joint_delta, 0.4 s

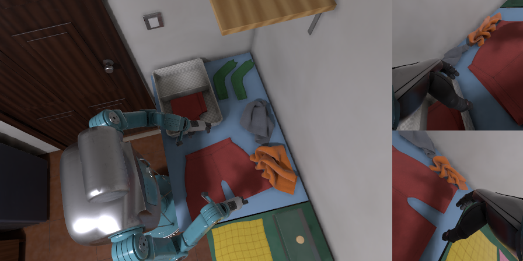R joints 21 12 -12 127 6 -101 17, 463 -203 899, 0 0 -100, 100 1 0, 77, tips 15 1 124, 21 92 125, 4 93 125. L joints 32 22 -29 136 13 -114 39, 429 165 945, 0 0 -100, -100 -1 0, 77, tips 15 -1 124, 21 -92 125, 4 -93 125. Torso joints 297. Base. Camera 358 -256 2044, 5 37 -93, 95 -32 -7

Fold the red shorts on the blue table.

R585508465373524555517481t500513500i500490500m500490500 L520481482425481545498481t500487500i500510500m500510500 B500500500
